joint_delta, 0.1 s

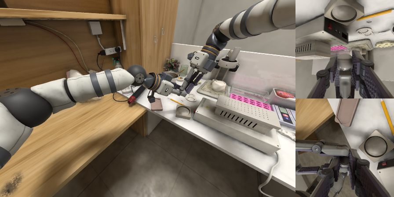R joints 153 14 0 58 16 -85 152, 506 -225 922, -12 45 -88, 23 -85 -47, 16. L joints 111 8 92 79 -83 -32 -9, 499 -204 905, 22 -84 -49, 97 26 -1, 26. Torso joints 384. Camera 147 -10 1156, 78 -10 -61, -12 -99 0

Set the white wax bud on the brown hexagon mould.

R499532560492440498535494 L503499505500499507501495
